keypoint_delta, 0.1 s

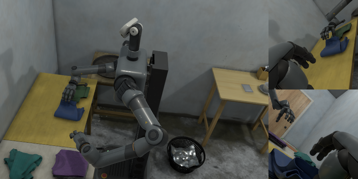R -311 1324 1358, -11 63 -77, -9 -78 -63, 65, tips 17 5 123, 27 87 125, 6 87 125, -16 86 121. L -165 1230 925, -22 91 36, 48 42 -77, 80, tips 17 2 123, 28 -95 125, 6 -95 125, -17 -95 121. Base. Camera 1384, 8 65 76, 99 -12 0

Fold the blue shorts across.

R500498500499503505499497498t500498500i500501500m500500500r500501500 L500500500498498504502502497t500499500i500500500m500500500r500500500 B500500500
